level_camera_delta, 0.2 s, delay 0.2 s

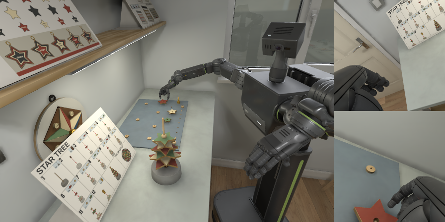R -52 656 1358, -12 97 -23, -88 1 48, 33, tips 13 8 104, 13 71 105, 5 37 63, -8 34 55, -18 33 50. L 223 358 346, 0 100 0, 99 0 15, 81, tips 13 10 103, 18 -89 104, 3 -90 105, -11 -90 102, -24 -88 86. Base. Camera 704, -2 49 87, 100 5 0

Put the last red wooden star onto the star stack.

R496526504500500500500t500500500i500500500m500500499r500500500l500500500 L500500500500500500500 B500500500
